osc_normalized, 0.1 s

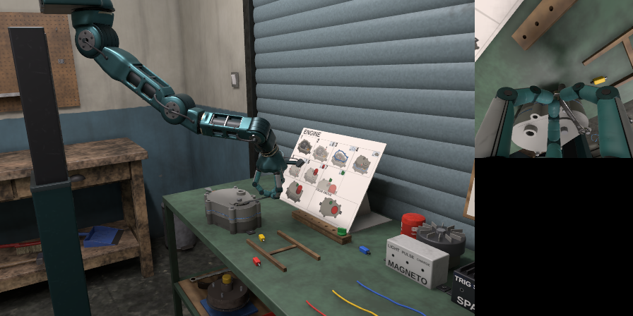R 514 -325 97, -2 4 -100, -93 -36 1, 9, tips 0 -11 136, 17 10 136, -7 4 137. Base. Camera -109 -1333 520, 44 87 -24, 89 -46 -5

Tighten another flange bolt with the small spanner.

[0.000, 0.005, -0.001, 0.000, 0.001, 0.011, 1.00, 0.000, 0.000, 0.000, 0.000, 0.000, 0.000, 0.000, 0.000, 0.000, 0.000, 0.000, 0.000]
